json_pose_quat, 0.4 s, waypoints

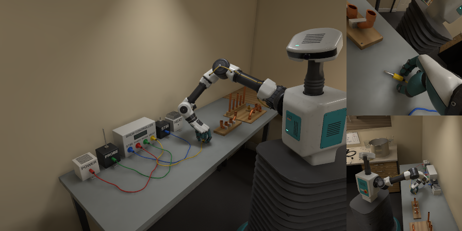R 361 -376 17, -5 -3 -100, -77 63 2, 30, tips 15 23 124, 23 68 125, 6 68 126, -10 40 66, -21 39 59. Base. Camera 715 671 661, -16 -90 -40, -98 19 -4
{"arm": {"position": [0.361, -0.376, 0.017], "rotation": [0.028, 0.429, -0.903, 0.003], "gripper": 0.030, "thumb": [0.015, 0.023, 0.124], "index": [0.023, 0.068, 0.125], "middle": [0.006, 0.068, 0.126], "ring": [-0.010, 0.040, 0.066], "little": [-0.021, 0.039, 0.059]}, "base": [0.000, 0.000, 0.000]}

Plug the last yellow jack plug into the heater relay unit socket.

{"arm": {"position": [0.359, -0.376, 0.014], "rotation": [0.028, 0.429, -0.903, 0.001], "gripper": 0.016, "thumb": [0.015, 0.029, 0.124], "index": [0.023, 0.060, 0.125], "middle": [0.006, 0.058, 0.126], "ring": [-0.010, 0.041, 0.065], "little": [-0.022, 0.039, 0.060]}}
